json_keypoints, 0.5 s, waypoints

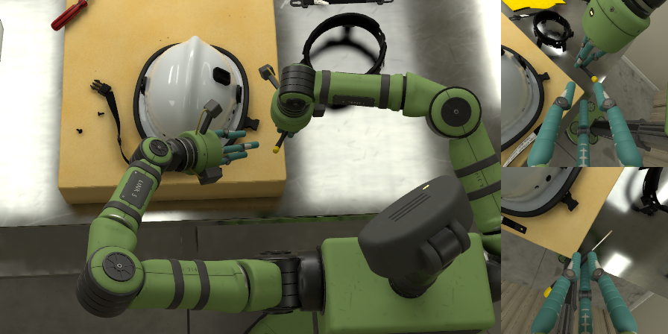R 433 156 1116, 9 -1 -100, 87 -48 8, 14. L 375 250 1170, 34 -77 -54, -36 -63 69, 34. Camera -249 333 2586, 38 -6 -92, -5 -100 4
{"right": {"points": [422.6, 156.7, 1235.9, 418.5, 163.8, 1114.9, 448.2, 147.5, 1117.8]}, "left": {"points": [334.3, 342.9, 1234.8, 364.9, 232.8, 1189.2, 384.3, 267.1, 1151.7]}}

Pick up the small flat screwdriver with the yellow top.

{"right": {"points": [426.1, 160.0, 1250.8, 432.6, 148.1, 1131.2, 442.0, 130.9, 1135.1]}, "left": {"points": [349.6, 332.8, 1204.7, 396.9, 220.8, 1186.2, 392.5, 240.5, 1135.7]}}
